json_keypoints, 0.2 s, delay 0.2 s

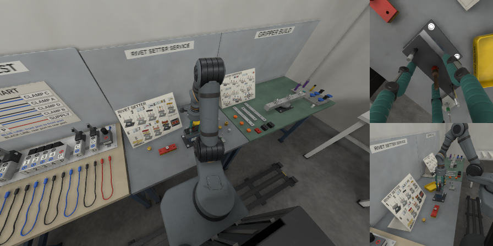R 480 -136 135, 0 0 -100, 100 1 0, 60. Camera 13 137 822, 60 -26 -75, -40 -92 0
{"arm": {"points": [479.9, -135.5, 255.0, 440.2, -135.9, 134.9, 520.1, -135.2, 135.1]}}

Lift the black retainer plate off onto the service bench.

{"arm": {"points": [479.2, -134.9, 310.7, 445.1, -135.5, 190.5, 514.8, -134.8, 191.0]}}
